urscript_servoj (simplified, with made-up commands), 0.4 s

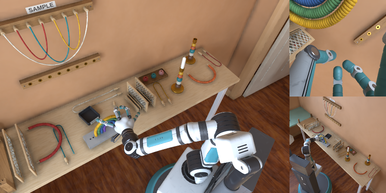R joints -38 -10 134 -94 70 133, 532 70 194, 83 -54 -14, 2 -21 98, 20, tips 0 -18 145, 111 -36 131, 10 14 145, -11 15 145, -110 -36 131. Torso joints 362. Base. Camera 45 561 1178, 35 -52 -78, -80 -60 4
servoj([-0.6619, -0.1757, 2.3409, -1.6425, 1.2208, 2.3223])
rq_move(223)
set_thumb([0.000, -0.018, 0.145])
set_index([0.111, -0.036, 0.131])
set_middle([0.010, 0.014, 0.145])
set_ring([-0.011, 0.015, 0.145])
set_little([-0.110, -0.036, 0.131])
set_torso([0.362])
set_base([0.000, 0.000, 0.0000])

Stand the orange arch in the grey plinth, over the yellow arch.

servoj([-0.5327, -0.1720, 2.2271, -1.5128, 1.2894, 2.3623])
rq_move(228)
set_thumb([0.000, -0.017, 0.145])
set_index([0.101, -0.033, 0.139])
set_middle([0.010, 0.013, 0.145])
set_little([-0.100, -0.032, 0.139])
